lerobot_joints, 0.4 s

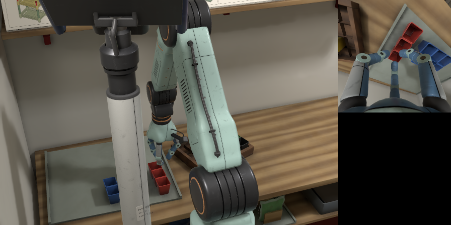R joints 5 29 118 1 27 -91, 425 -42 103, 1 0 -100, 8 100 0, 25, tips 0 -21 146, 18 10 147, -18 10 146. Torso joints 306. Base. Camera -593 375 996, 77 -33 -55, -40 -92 -1
{"j1.pos": 5.4, "j2.pos": 28.9, "j3.pos": 117.8, "j4.pos": 1.0, "j5.pos": 27.0, "j6.pos": -91.4, "grip.pos": 18, "thumb_x.pos": 0.0, "thumb_y.pos": -20.9, "thumb_z.pos": 146.2, "index_x.pos": 17.9, "index_y.pos": 10.2, "index_z.pos": 146.6, "middle_x.pos": -17.9, "middle_y.pos": 10.4, "middle_z.pos": 146.3, "t1.pos": 306.2, "forward.pos": 0.0, "left.pos": 0.0, "turn_left.pos": 0.0}

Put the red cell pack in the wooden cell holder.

{"j1.pos": 4.6, "j2.pos": 33.8, "j3.pos": 116.9, "j4.pos": 1.0, "j5.pos": 22.9, "j6.pos": -91.5, "grip.pos": 18, "thumb_x.pos": 0.0, "thumb_y.pos": -20.9, "thumb_z.pos": 146.2, "index_x.pos": 18.2, "index_y.pos": 10.2, "index_z.pos": 146.8, "middle_x.pos": -17.4, "middle_y.pos": 10.5, "middle_z.pos": 146.3, "t1.pos": 306.1, "forward.pos": -0.2, "left.pos": 0.0, "turn_left.pos": 0.0}
